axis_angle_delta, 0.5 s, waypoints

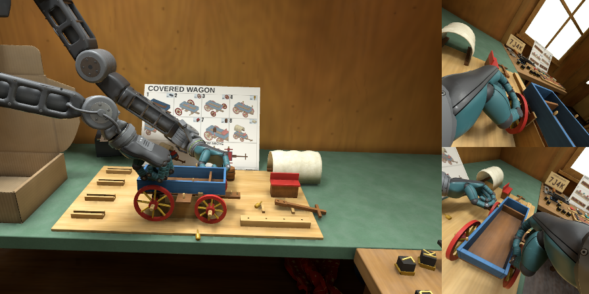R 554 174 931, -9 15 -98, 85 53 0, 0, tips 16 41 105, 21 50 107, 7 45 63, -10 43 56. L 615 345 894, 50 -79 -36, -85 -53 -4, 0, tips 20 -40 106, 19 -50 107, 6 -44 70, -10 -40 62. Base. Camera 1055 -336 1308, -49 79 -37, 84 54 3

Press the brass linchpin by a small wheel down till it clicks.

right position: -0.4 0.0 -0.5; rotation: -0.62 0.70 -0.36 0.3; thumb: 0.2 0.8 -0.4; index: -0.1 -0.6 -0.4; middle: 0.0 0.0 0.0; ring: 0.0 0.0 0.0
left position: -0.3 0.0 -0.7; rotation: 0.16 0.97 -0.20 0.4; thumb: -0.1 -0.7 -0.3; index: 0.1 0.6 -0.3; middle: 0.0 0.0 -0.6; ring: 0.0 -0.1 -0.5
base: 0.0 0.0 0.0
